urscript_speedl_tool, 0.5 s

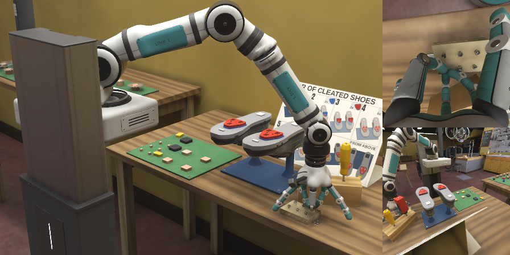R 349 792 1416, 0 100 0, 26 0 97, 4, tips 0 -9 132, 105 -34 136, 7 8 133, -7 8 132, -105 -34 136. Base. Camera 809, -1 35 94, 100 2 0

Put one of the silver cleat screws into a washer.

speedl(in_tool([0.012, 0.007, -0.087, 0.00, 0.00, 0.00]), a=5)
rq_move(253)
set_thumb([0.000, 0.000, 0.000])
set_index([0.000, 0.000, 0.000])
set_middle([0.000, 0.000, 0.000])
set_ring([0.000, 0.000, 0.000])
set_little([0.001, 0.002, 0.001])
set_base([0.000, 0.000, 0.000])
